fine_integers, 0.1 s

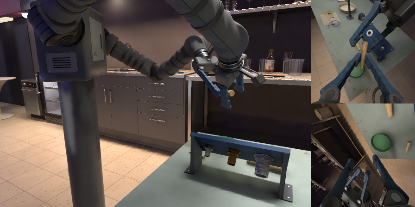R 602 -200 214, 30 64 -71, -66 -40 -64, 64. L 574 -151 219, 25 -68 -69, -94 -35 1, 13. Camera 343 -925 360, -1 97 -22, 100 0 -2
60156,-19993,21418,-21351,10005,15,6398,57449,-15102,21949,20825,-14351,8945,1256

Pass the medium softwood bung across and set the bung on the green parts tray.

59944,-22058,22728,-21636,9712,-335,6398,57477,-14663,20066,21127,-14295,8842,10
